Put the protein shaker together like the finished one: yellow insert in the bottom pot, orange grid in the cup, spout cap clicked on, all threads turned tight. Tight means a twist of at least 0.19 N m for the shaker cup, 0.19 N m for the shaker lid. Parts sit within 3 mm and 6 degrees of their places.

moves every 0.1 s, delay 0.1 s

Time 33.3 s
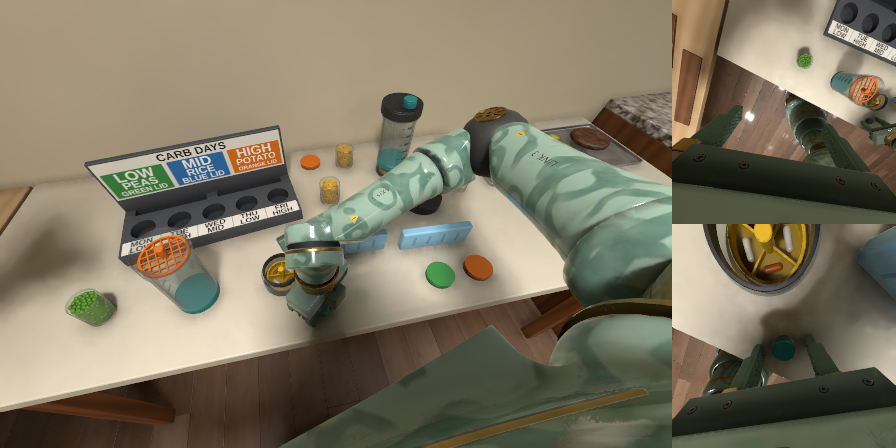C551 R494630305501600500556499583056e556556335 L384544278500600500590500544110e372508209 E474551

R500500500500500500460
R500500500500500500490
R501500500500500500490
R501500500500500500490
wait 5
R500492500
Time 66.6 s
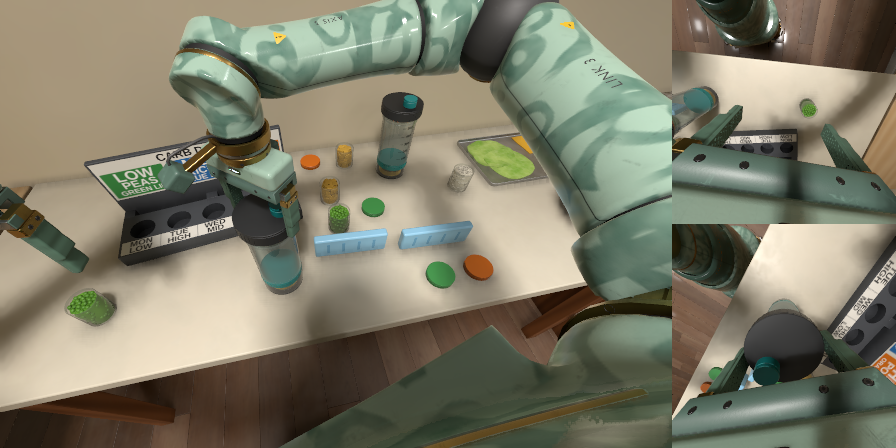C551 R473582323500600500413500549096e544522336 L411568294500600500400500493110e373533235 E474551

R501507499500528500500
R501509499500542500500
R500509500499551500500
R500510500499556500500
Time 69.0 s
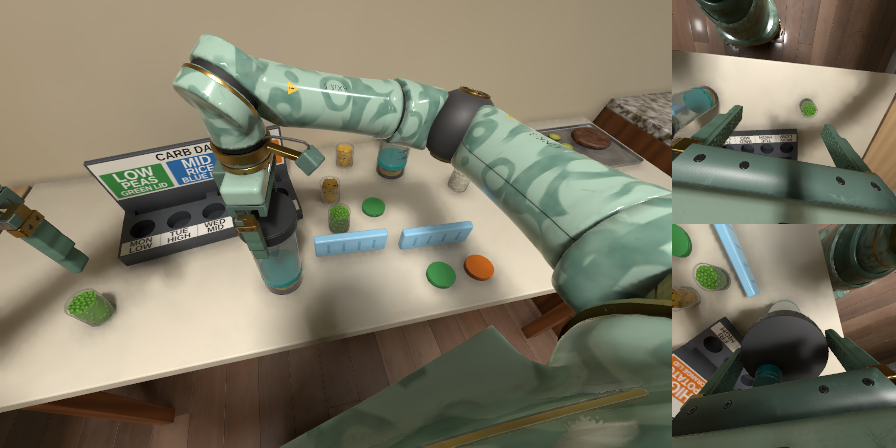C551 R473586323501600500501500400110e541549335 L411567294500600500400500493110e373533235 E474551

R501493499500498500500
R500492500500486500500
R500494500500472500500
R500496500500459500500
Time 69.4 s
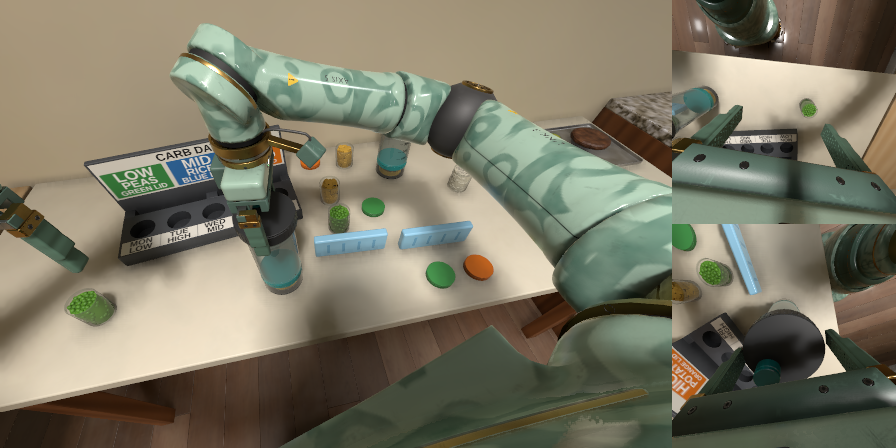C551 R473584323501600500513500401110e542547336 L411567294500600500400500493110e373533235 E474551

R500497499500450500500
R500499499500445500500
R500500500500444500500
R501499500500444500500
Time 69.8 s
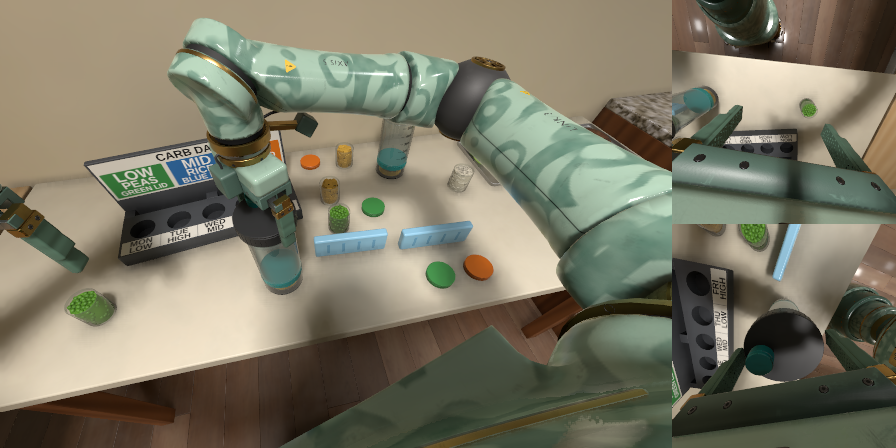C551 R473583323501600500576499435110e542541337 L411567294500600500400500493110e373533235 E474551

R501499500500444500500
R500499499500445500500
R500500500500445500500
R500500500500444500500
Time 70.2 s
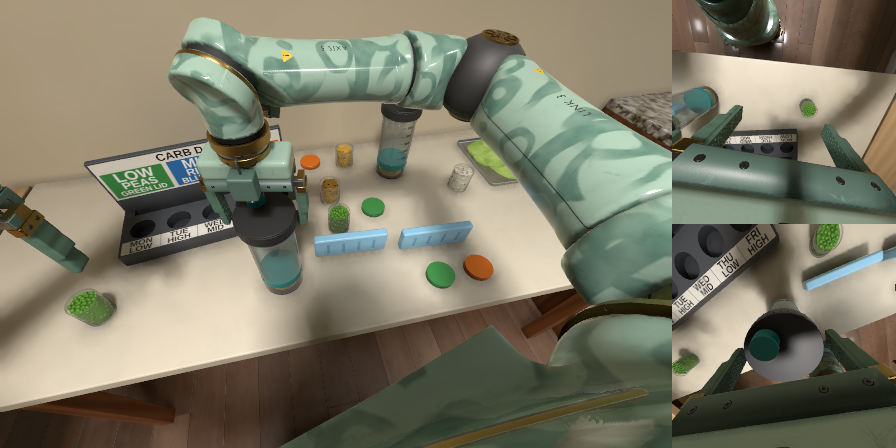C551 R473583323501600500600499509110e543534337 L411567294500600500400500493110e373533235 E474551

R500500500500444500500
R500499499500445500500
R500499499500445500500
R501499499500444500500
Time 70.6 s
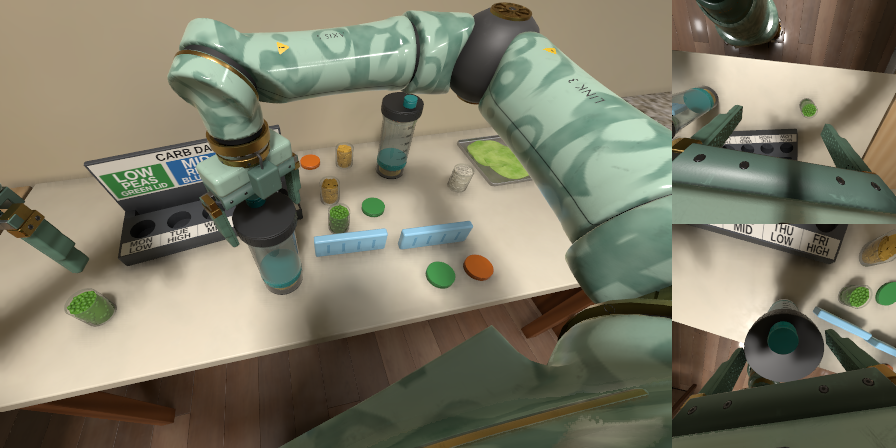C551 R473583323501600500563499578110e543528337 L411568294500600500400500493110e373533235 E474551

R501500500500444500500
R500500500500444500500
R500500499500445500500
R500499499500444500500
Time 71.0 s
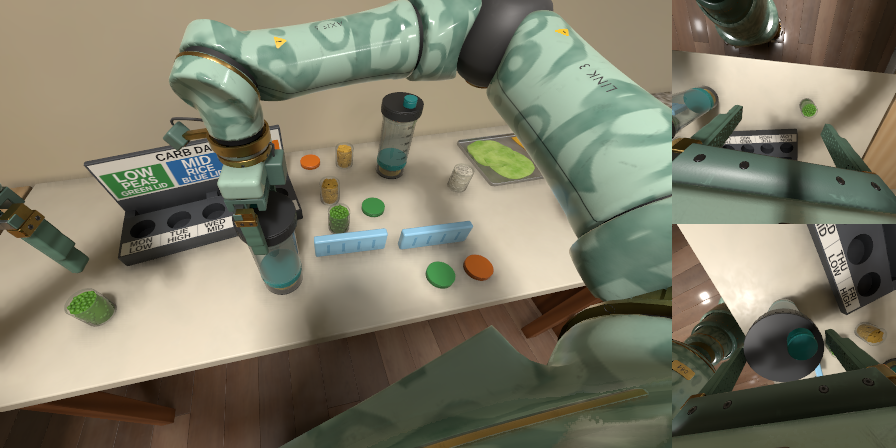C551 R473583323501600500487500599110e544524336 L411568294500600500400500493110e373533235 E474551

R500499500499444500500
R500499500500444500500
R501500500500445500500
R501500499500445500500
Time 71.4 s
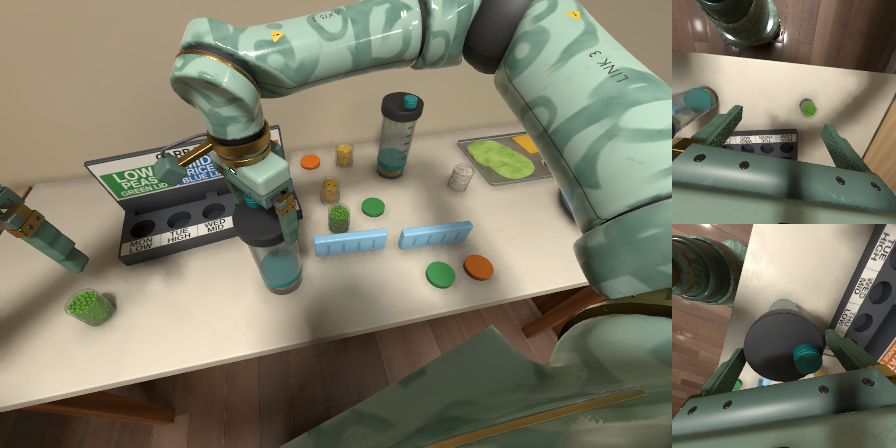C551 R473583323500600500419500559110e543519336 L411568294500600500400500493110e373533235 E474551

R500500499500446500500
R500499499500453500500
R500499500500463500460
R501500500500479499460
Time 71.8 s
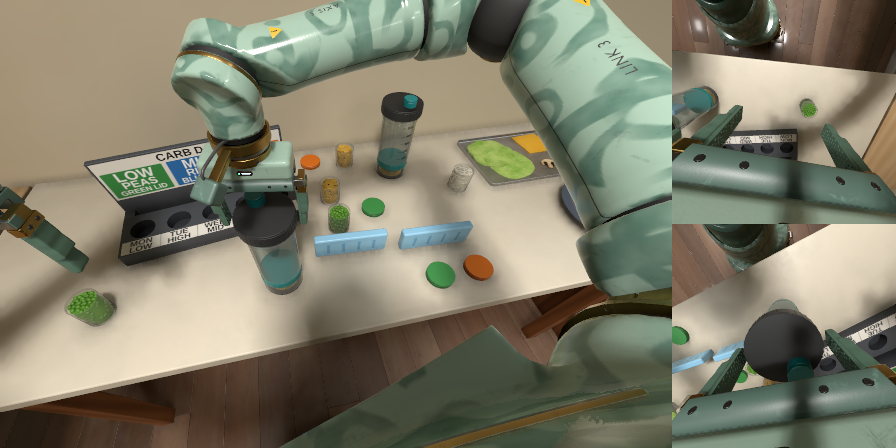C551 R473583323500600500400500491110e543516335 L411568294500600500400500493110e373533235 E474551

R500500500500492500460
R500500499500499500490
R500502499500501500490
R500505499500501500490
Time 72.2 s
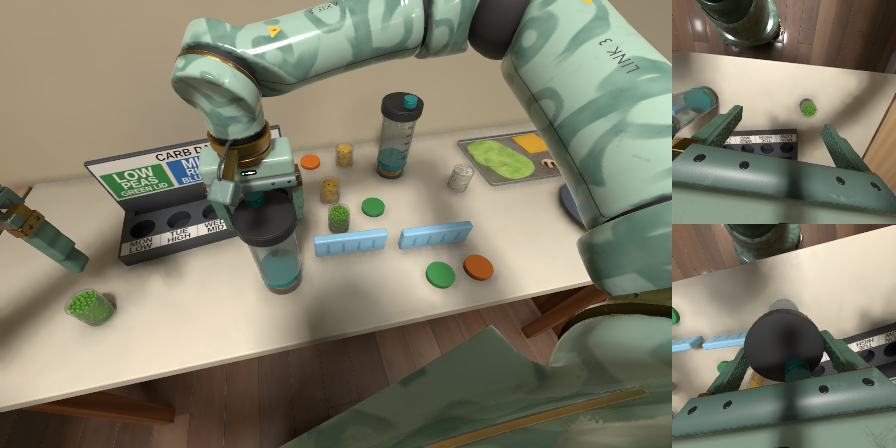C551 R473583323500600500402500479096e543516335 L411568294500600500400500493110e373533235 E474551

R500508500
R501509500
R501510500
R500511500
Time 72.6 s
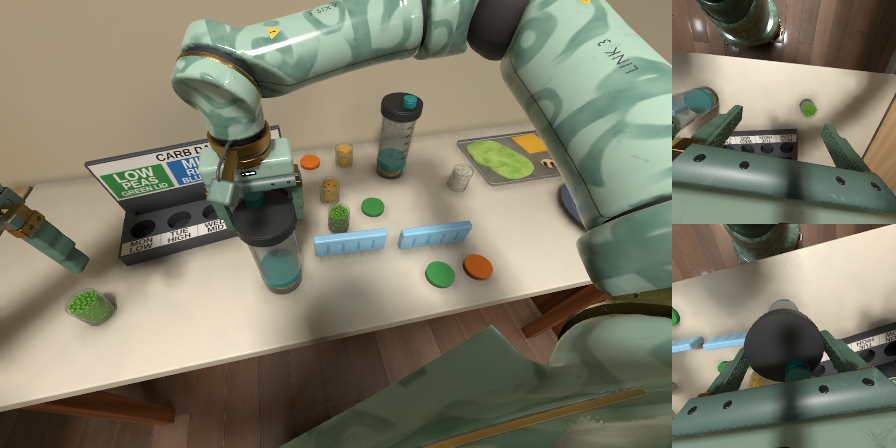C551 R473583324500600500402500479096e543516335 L411568294500600501400500493110e372533236 E474551

R500511500500502500500
R501511500500513500500
R501511500499527500500
R500511500499542500500
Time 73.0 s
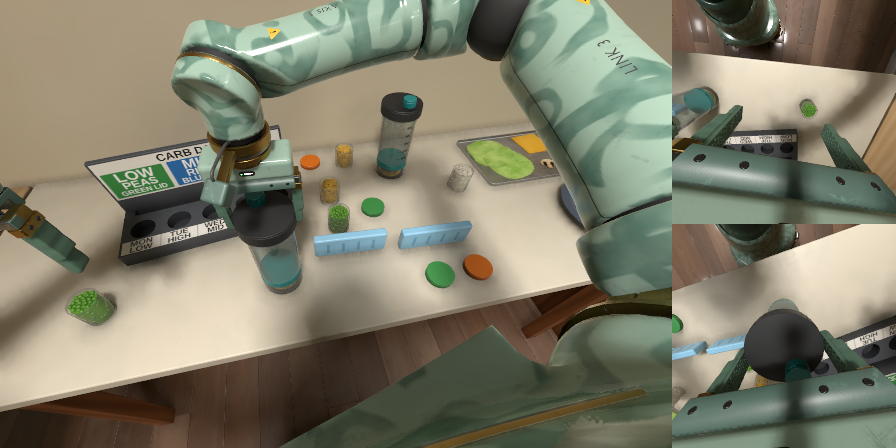C551 R473583324500600500400500491096e543516335 L411568294500600500400500493110e373533236 E474551

R500511500499551500500
R501511500499556500500
R501511500499557500500
R501511500500557500500
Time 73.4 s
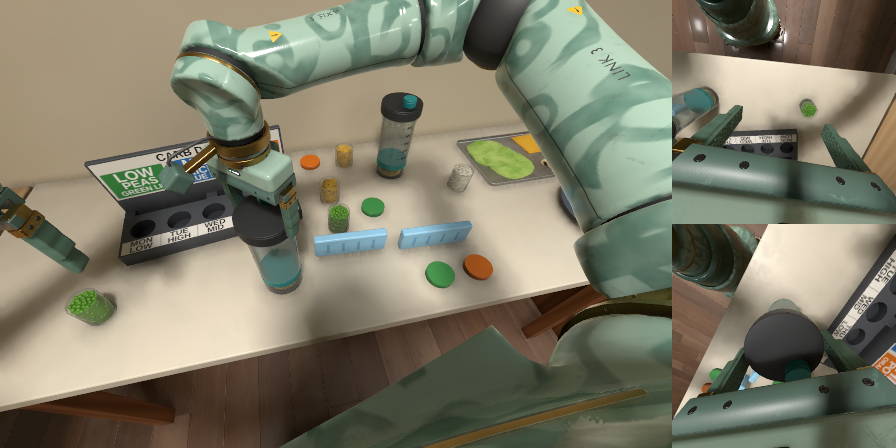C551 R473583324500600500419500559096e543518336 L411568294500600501400500493110e373533236 E474551

R501511500500556500500
R501511500499556500500
R501511500499557500500
R501511500500557500500
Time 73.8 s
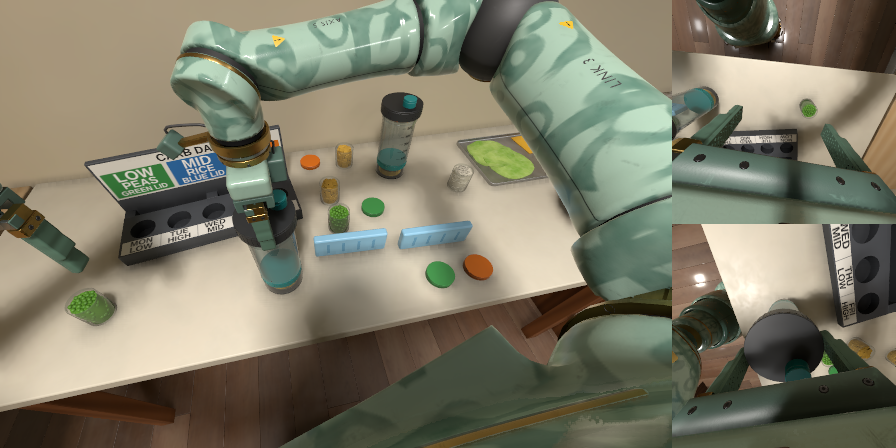C551 R473583324500600500486500599096e543522336 L411567294500600501400500493110e373533236 E474551

R501510500499557500500
R501511500499557500500
R501511500499557500500
R501511499499557500500
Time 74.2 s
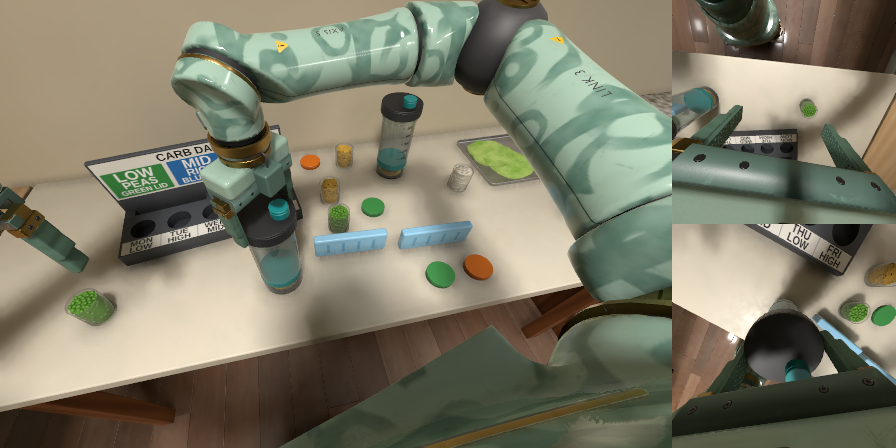C551 R473583324500600500562499578096e544526337 L411567294500600501400500493110e373533235 E474551

R501511499499557500500
R501511499499557500500
R501511500499556500500
R500511500499556500500
